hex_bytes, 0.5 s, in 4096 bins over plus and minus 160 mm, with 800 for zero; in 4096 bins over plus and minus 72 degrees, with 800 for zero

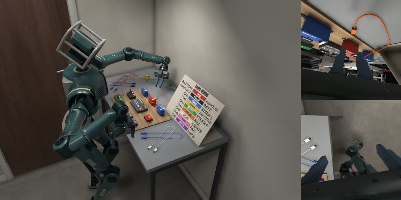R -145 903 935, -1 100 1, -76 0 -65, 110. L 55 1010 1651, -30 70 -65, 89 -4 -46, 25. Base. Camera 1109, 0 57 82, 100 1 0

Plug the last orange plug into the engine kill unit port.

8008008008008008000008968038907E67AC792C67800800800
